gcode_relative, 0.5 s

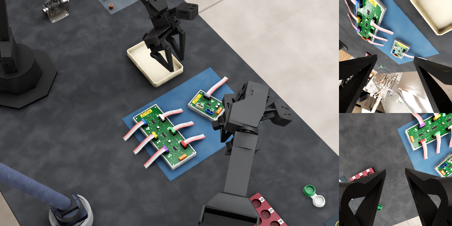R 381 -95 148, -22 7 -97, 33 94 -1, 35. L 423 196 121, 5 -64 -77, 76 52 -39, 66. Camera -41 -591 1293, 26 47 -84, 85 -52 -3

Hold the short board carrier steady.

T1 G91 G1 X29.0 Y-15.9 Z-47.8 A2.2 B7.3 C-9.6 S25.7
T2 G91 G1 X8.0 Y-33.5 Z-55.1 A-0.8 B-24.7 C-6.8 S66.0
